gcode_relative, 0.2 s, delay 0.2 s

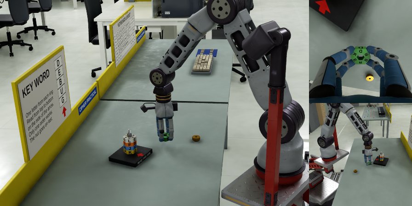R 744 79 54, -1 0 -100, 75 -66 0, 27, tips 19 -21 147, 18 22 146, -18 21 146, -18 -21 146. Base. Camera -368 1360 883, 62 -69 -38, -75 -66 -5

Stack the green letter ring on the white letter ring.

G91 G1 X6.4 Y13.4 Z21.1 A0.1 B0.4 C18.7 S11.2
M100 (thumb) -0.1 3.0 -1.0
M100 (index) 0.0 -5.0 -2.4
M100 (middle) 0.0 -4.8 -2.5
M100 (ring) 0.0 4.0 -1.0
